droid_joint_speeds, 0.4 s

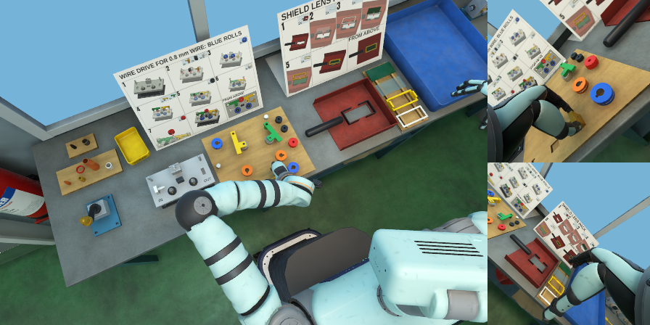R joints -15 97 75 118 147 -124 77, 321 -393 347, 0 0 -100, 100 0 0, 81, tips 13 -10 103, 18 89 104, 3 89 105. L joints 105 39 -100 124 79 -93 146, 425 29 33, 0 0 -100, -100 -2 0, 8, tips 13 -25 104, 13 -54 105, 6 -37 56. Torso joints 231. Base. Camera 243 240 966, 28 -13 -95, -42 -91 0

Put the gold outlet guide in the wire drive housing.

[0.00, 0.00, 0.00, 0.00, 0.00, 0.00, 0.00, 0.00, 0.000, 0.000, 0.000, 0.000, 0.000, 0.000, 0.000, 0.000, 0.000, 0.27, 0.18, 0.16, 0.09, 0.37, 0.00, -0.16, 1.00, 0.000, 0.000, 0.000, 0.000, 0.000, 0.000, 0.000, 0.000, -0.003, 0.000, 0.000, 0.000, 0.000]
